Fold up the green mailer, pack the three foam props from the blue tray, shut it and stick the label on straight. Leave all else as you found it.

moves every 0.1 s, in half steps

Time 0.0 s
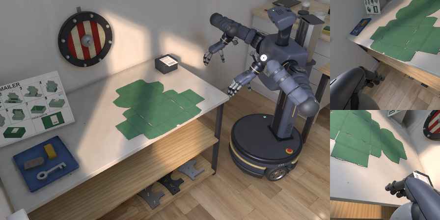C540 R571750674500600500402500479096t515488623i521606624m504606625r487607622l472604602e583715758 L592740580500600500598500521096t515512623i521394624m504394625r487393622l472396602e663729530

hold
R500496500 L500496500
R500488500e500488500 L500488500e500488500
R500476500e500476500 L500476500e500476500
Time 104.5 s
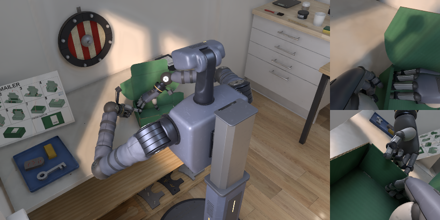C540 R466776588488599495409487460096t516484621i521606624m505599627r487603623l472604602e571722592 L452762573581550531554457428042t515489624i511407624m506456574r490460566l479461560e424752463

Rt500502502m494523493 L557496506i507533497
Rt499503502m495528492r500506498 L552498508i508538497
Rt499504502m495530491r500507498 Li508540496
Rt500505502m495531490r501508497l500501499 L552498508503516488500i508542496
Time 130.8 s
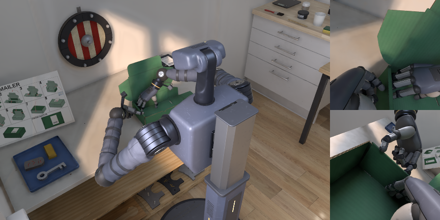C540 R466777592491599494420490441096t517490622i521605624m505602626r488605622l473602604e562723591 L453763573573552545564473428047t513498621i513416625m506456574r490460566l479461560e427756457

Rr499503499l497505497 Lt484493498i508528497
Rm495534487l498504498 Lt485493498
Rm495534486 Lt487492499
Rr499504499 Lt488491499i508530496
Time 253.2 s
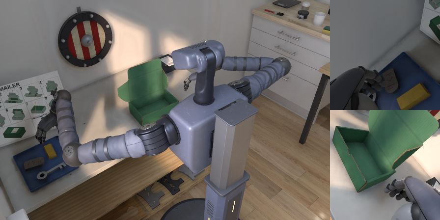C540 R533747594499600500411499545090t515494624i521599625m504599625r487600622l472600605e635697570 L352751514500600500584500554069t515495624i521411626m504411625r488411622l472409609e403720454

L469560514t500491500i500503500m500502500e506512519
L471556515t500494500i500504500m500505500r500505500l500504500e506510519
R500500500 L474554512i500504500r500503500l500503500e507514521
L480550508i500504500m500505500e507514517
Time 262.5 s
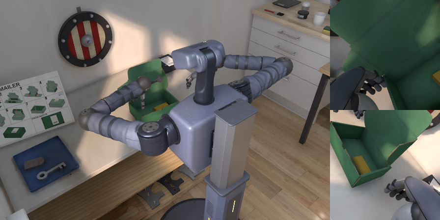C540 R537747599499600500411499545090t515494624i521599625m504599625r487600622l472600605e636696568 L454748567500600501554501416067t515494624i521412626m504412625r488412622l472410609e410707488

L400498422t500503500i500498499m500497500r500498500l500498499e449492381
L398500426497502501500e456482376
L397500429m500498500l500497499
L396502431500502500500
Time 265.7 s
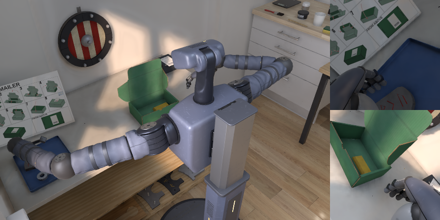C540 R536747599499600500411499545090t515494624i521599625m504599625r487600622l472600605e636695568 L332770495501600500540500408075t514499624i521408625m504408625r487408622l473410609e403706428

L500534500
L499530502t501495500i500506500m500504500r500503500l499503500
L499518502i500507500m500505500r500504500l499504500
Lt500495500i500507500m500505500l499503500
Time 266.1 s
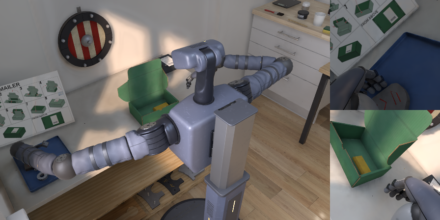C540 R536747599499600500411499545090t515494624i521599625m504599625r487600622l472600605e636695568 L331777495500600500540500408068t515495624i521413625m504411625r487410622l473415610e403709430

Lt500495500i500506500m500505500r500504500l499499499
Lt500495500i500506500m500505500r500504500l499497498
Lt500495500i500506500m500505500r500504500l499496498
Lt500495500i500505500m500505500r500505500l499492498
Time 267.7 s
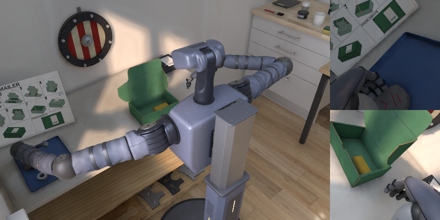C540 R537747599499600500411499545090t515494624i521599625m504599625r487600622l472600605e636695568 L331776495500600500540500409045t516485624i521425625m504425625r487426622l472410609e403709430

L500496500
L501476498
L505452503t499491499i500505500m500503500
L530426517e502460468
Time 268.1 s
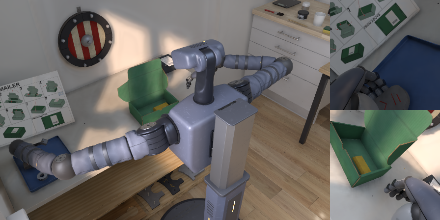C540 R536747599499600500411499545090t515494624i521599625m504599625r487600622l472600605e636695568 L332771495500600500540500409043t516484624i521426625m504426625r487427621l472410609e403707428

L558412533
L570414539500498500500t500490499i500505499m501504499
L574428540
L582446547498498499500
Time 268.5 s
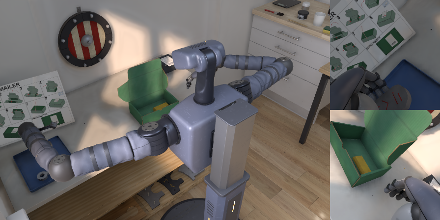C540 R537747599499600500411499545090t515494624i521599625m504599625r487600622l472600605e636696568 L346753503500600500541501409041t515483624i521427625m504427625r487427621l472410609e405699420

L594462555499496497500
L605476563501496498500
L613488564501496498500
L613496564501494498500t501491499i500506499m500504500
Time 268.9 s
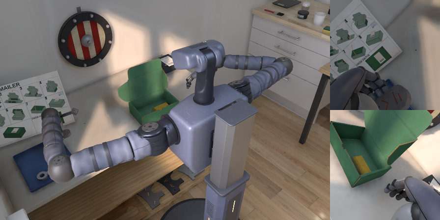C540 R537747599499600500411499545090t515494624i521599625m504599625r487600622l472600605e636696568 L369747516500600500544500410040t515482624i521427625m504427625r487427621l472410609e405698419

L611500563500494500500
L609500564500496500500e485502544
L609500564501496498500e484504555
L610498563501494498500e484504565
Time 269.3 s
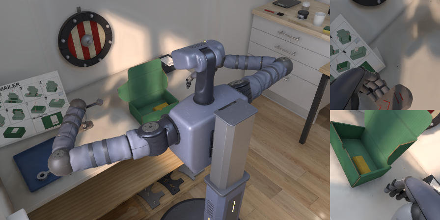C540 R537747599499600500411499545090t515494624i521599625m504599625r487600622l472600605e636695568 L393747530500600500547500412039t515482624i521428625m504428625r487428621l472410609e402699428

L610500563e486510580
L610498563501496498500e489512590
L610498563501494498500
L611500563
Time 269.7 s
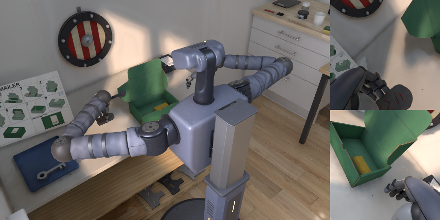C540 R537747599499600500411499545090t515494624i521599625m504599625r487600622l472600605e636696568 L417747544500600500551500414039t515482624i521428625m504428625r487428621l472410609e399702447

L612500566500496500500
L611500570500496500500e522508629
L609502573498496499500e533502632
L600502578500496500500e545506627
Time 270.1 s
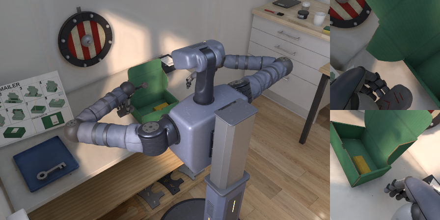C540 R537747599499600500411499545090t515494624i521599625m504599625r487600622l472600605e636696568 L442747560500600500553500415039t515482624i521428625m504428625r487428621l472410609e404704475

L587504581e553504615
L577508584
L568516584t502492499
L553540570
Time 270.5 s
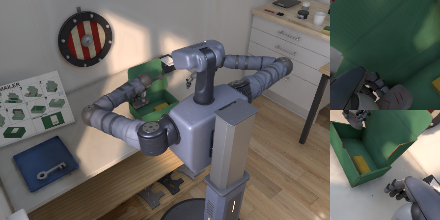C540 R537747599499600500411499545090t515494624i521599625m504599625r487600622l472600605e636696568 L460749578500600500554500416039t515482624i521428625m504428625r487428621l472410609e417706499

L536564549t502491499i499506499m499504499
L517580524e523538516
L504584506e513538502
L498572499e505536494
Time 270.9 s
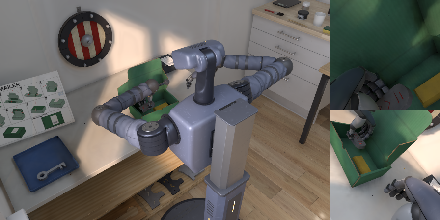C540 R537747599499600500411499545090t515494624i521599625m504599625r487600622l472600605e636696568 L465765585500600500554500416038t517482624i521428625m503429625r487428621l472410609e423713504

L498556499e504528493
L498542499t499491499
R500500500 L499532497
L499518497
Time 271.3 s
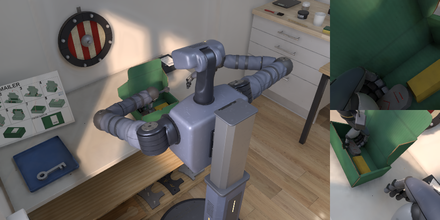C540 R537747599499600500411499545090t515494624i521599625m504599625r487600622l472600605e636696568 L465776585500600500554500416038t516482624i520428625m503429625r487428621l472410609e424719503

L498506499
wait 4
Lt500495500i500502500m500501500
Lt499500500i500500501m500501500
Lt500501500i500499500m500498500r500498500l500499499
Lt500501500i500499500l500499500
Ll500501500
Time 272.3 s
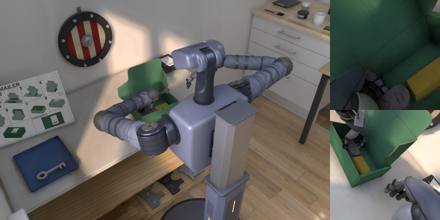C540 R537747599499600500411499545090t515494624i521599625m504599625r487600622l472600605e636696568 L465776585500600500554500416042t516484625i521427625m503427625r487426621l472410609e424719503

L500500500l500503500
Lt500508500i500490500m500490500r500491500l500496499
Lt500513499i500485499m500487500r500488500l500493498
Lt499511499l500495499
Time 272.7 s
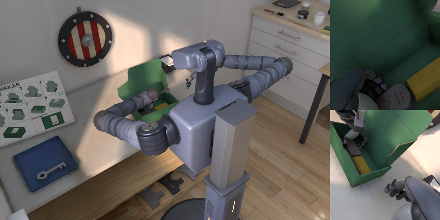C540 R537747599499600500411499545090t515494624i521599625m504599625r487600622l472600605e636696568 L465776585500600500554500416063t516493624i521415625m503417625r487416621l472406607e424719503

Lt499503500i500495500m501495500l500501501
Lt500498500i500500501l500504502
Lr500499501l500505502
L500470500t500498500l500502501
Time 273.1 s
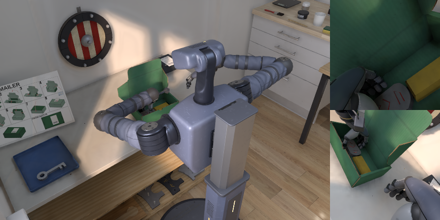C540 R537747599499600500411499545090t515494624i521599625m504599625r487600622l472600605e636696568 L465776585500600500554500416065t515493624i521413626m504414625r487413622l472410609e424719503

L500420500
L495392491t500497500i500499500r500502500l500502500e480444499
L485398475t500493500i500501500m500502500e474444490
L471420455t500495500i500503500m500505500r500505500l500502500e459458465
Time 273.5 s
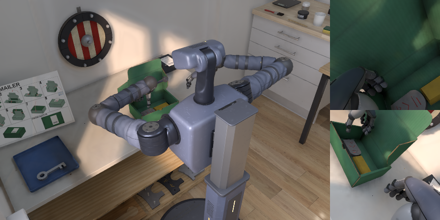C540 R537747599499600500411499545090t515494624i521599625m504599625r487600622l472600605e636696568 L462754581500600501554501416060t515489624i521413626m504415625r487415622l473416611e420709502

L453446432r500505500l500499499e450472442
L440468417t500496500i500510500m500505500r500505500l500505499e440482417
L433482409m500505500r500505500l499504498e444488406
L425490408498498499500t500496500i501504499m500505500r500504500e446492391
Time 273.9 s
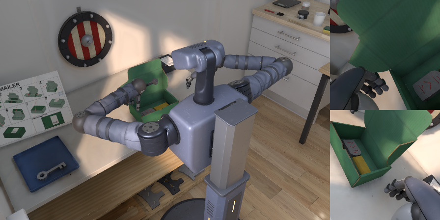C540 R536747599499600500411499545090t515494624i521599625m504599625r487600622l472600605e636696568 L449748563500600501554501416047t515485624i521423626m504422625r487421622l473422610e408705485

L416496408t500499500i500501499m500501500e451492376
L408498406498498499500t500494500i500503500m500501500
L403502406500496500500t500499500i500501500
L404504409t500495500i500503500m500503500
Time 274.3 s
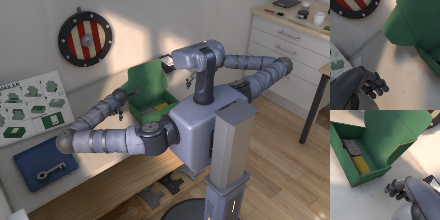C540 R536747599499600500411499545090t515494624i521599625m504599625r487600622l472600605e636696568 L428748542500600501556501417042t515481624i521424625m504423625r487423622l472421609e400703456

L406502414t500501500i500499500m500501500
L408502415497498501500
L408502415497496501500i500499500
L409502418
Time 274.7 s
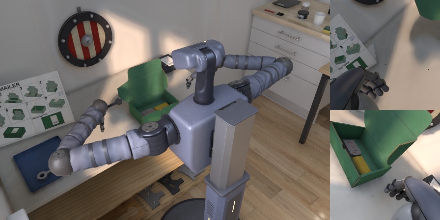C540 R537747599499600500411499545090t515494624i521599625m504599625r487600622l472600605e636696568 L408748523500600500557500418043t515482624i521424625m504424625r487423622l472421609e402700427

L412502421500498500500
L417502424500496500500
L422502428
L423502429500498500500
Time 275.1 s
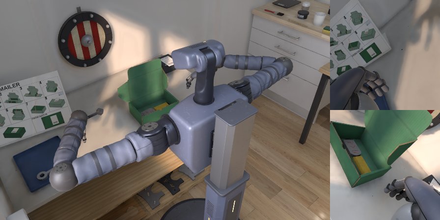C540 R537747599499600500411499545090t515494624i521599625m504599625r487600622l472600605e636696568 L390748507500600500559500419043t515482624i521424625m504424625r487423622l472421609e410696408

L423502429500498500500
L423502429500498500500
L423502429500498500500
L423502429e520496472
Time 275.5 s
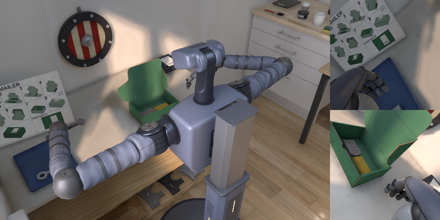C540 R537747599499600500411499545090t515494624i521599625m504599625r487600622l472600605e636696568 L373749491501600500560500420043t515482624i521424625m504424625r487423622l472421609e416692398

L424502432500498500500e515502478
L424502432499496502500
L423502429
L442502445
